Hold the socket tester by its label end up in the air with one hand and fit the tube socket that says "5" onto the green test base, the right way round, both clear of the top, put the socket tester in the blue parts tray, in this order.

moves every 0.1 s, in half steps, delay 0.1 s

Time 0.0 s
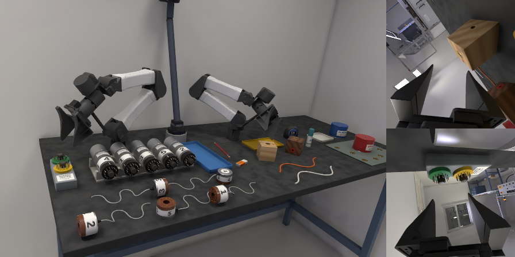C520 R397606492449557435577497437075 L596606564531527409565564541075

hold
R504482489501494503500 L501484498500498504500
R513458470504484505500 L505458496498494508500
R523440446502470508500 L504436486494494510500
R532436422501460510500 L499418474490498508500
R539448409498452511500 L491422460487504506500
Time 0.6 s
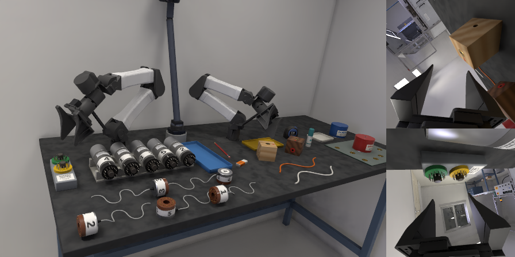C520 R399603488453557433581497441075 L597603564531526409565565541075

R548466403498448511500 L486436450486508508500
R551472398497446510500 L485446442484512507500
R555466395492442509500 L487446439483512506500
R559466396492440509500 L487442435479512504500
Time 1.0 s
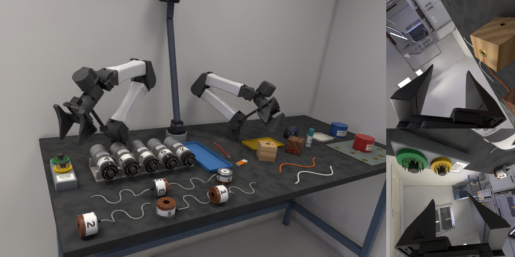C520 R406600477468559426592500461075 L592595557523522405565569532075

R566468400489440510500 L484438433476514505500
R574470406489440510500 L482432432475514504500
R580474412492440509500 L481426431473514503500
R583474422492440509500 L481420431473514503500
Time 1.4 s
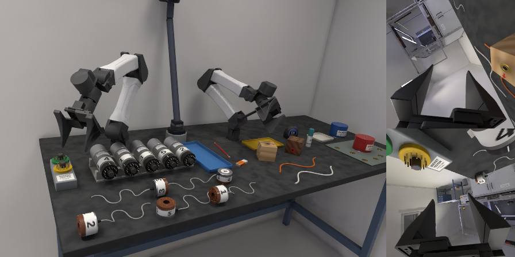C520 R416600464489560421599503489075 L586591547510516402562576519075

R587474428492440509500 L479412430471516502500
R590476437492440509500 L479410430468516502500
R595480445493440508500 L476414430469516505500
R597486453495438509500 L473422431471518506500
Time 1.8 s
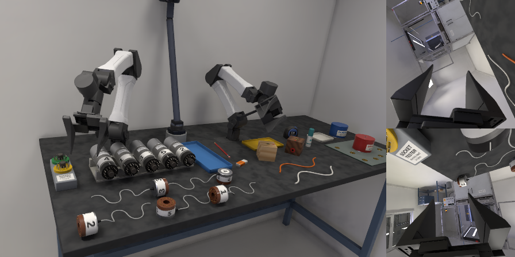C520 R426600457506561421599506511075 L582586539500510400561579508075

R599490458496438507500 L471426432471518506500
R602496465499438506500 L470424433470518508500
R603504470501438505500 L469424435470518508500
R606508477506438506500 L469426435472518509500
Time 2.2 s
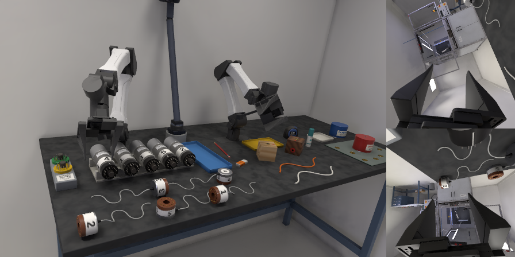C520 R439601452524562426592508537075 L576581530489502401556583496075

R606512481509440505500 L470426436471518511500
R606516486510440503500 L470428436472520512500
R605518488510440503500 L468430437472520512500
R605522488512438503500 L462432438474522513500
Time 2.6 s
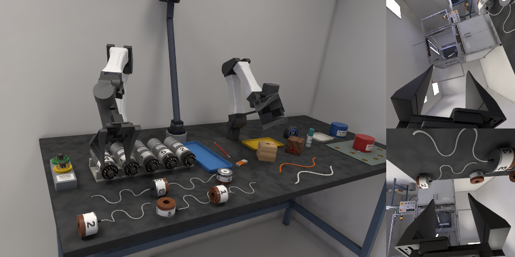C520 R454603448541565436579509560075 L571577521479493402550585484075

R606522486512438503500 L459430439474524513500
R607522484511438502500 L458432441474524513500
R605520483510440503500 L458436441475526511500
R605522479506444501500 L456442444477526512500
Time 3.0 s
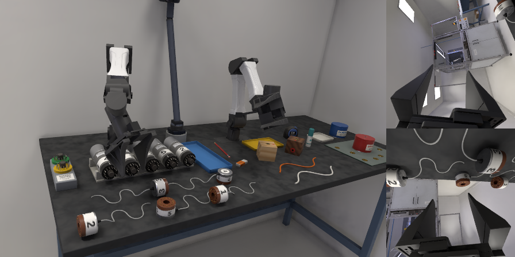C520 R468606444554569452561508579075 L566571511470485406542586472075

R608524466503448499500 L454448445477528512500
R603538463501454498500 L454454445480528511500
R592560466499464497500 L456460441482526510500
R572564477499474497500 L464466451486522508500
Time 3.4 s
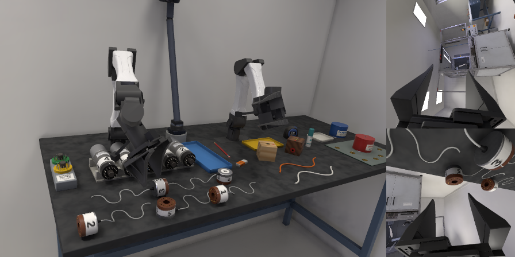C520 R483609439563570466541508591075 L560567502461476411534586462075

R548548486498482499500
hold
hold
hold
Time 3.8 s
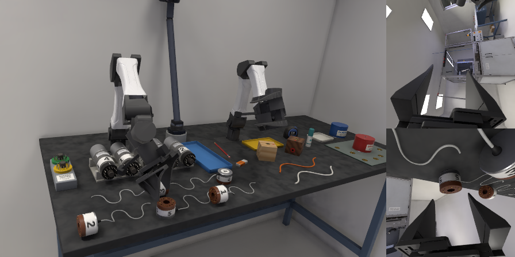C520 R490618438565572474532505595075 L557564496456471415528585456075

hold
hold
R524528491501496494500
R530558497507498492500
R533580496508498495500
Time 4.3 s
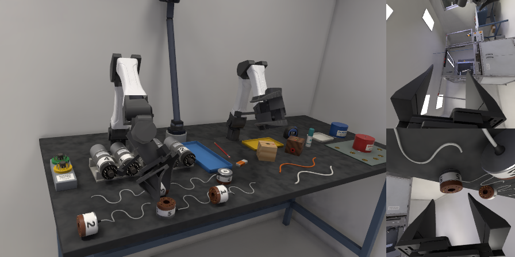C520 R490618437565571474531506595075 L557563497455471415528585456075

R530594501508500498500
R523592509509500501500
R517580507508502502500
R512556503
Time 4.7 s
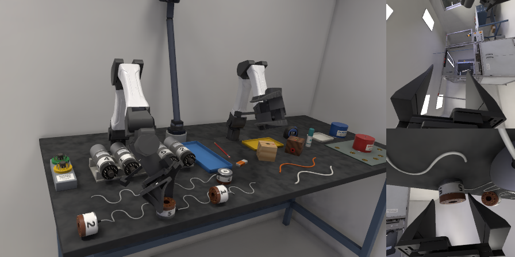C520 R493627437565572476531504595075 L557563497455471415528585456075

hold
R505528499
hold
R501526503502502504460
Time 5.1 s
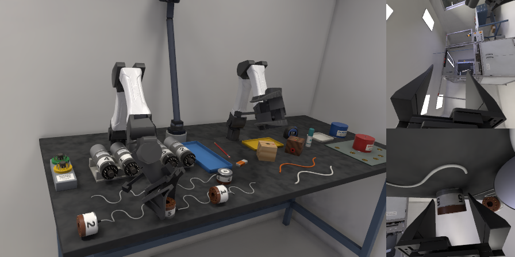C520 R495631437566572476531503595075 L557563497455471415528585456075

R500528504504502505460
R500528504504502505460
R500528504504502505490
R499520506505502503490
R494482515506502501490
R490436524509502501500
